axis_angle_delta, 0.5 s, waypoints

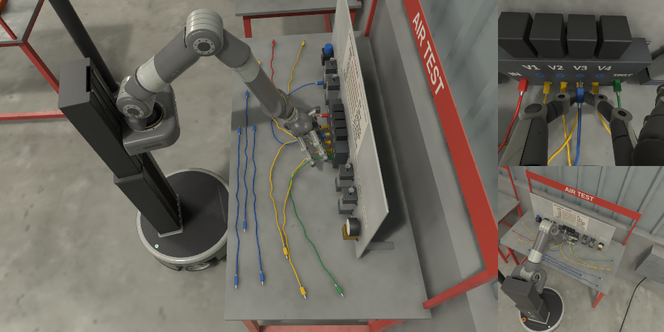R 700 -135 108, 62 -17 -76, -26 -97 0, 7, tips 0 -19 175, 30 126 155, 0 12 177, -30 127 155. Base. Camera 342 -923 1368, 3 50 -87, 97 -21 -8

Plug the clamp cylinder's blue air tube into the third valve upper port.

position: 0.2 0.0 -0.3; rotation: 0.60 -0.56 0.57 0.4; gripper: 0.0; thumb: 0.0 3.0 -1.6; index: 0.0 -0.1 0.1; middle: 0.0 -4.2 -2.8; ring: 0.0 0.0 0.0
base: 0.0 0.0 0.0
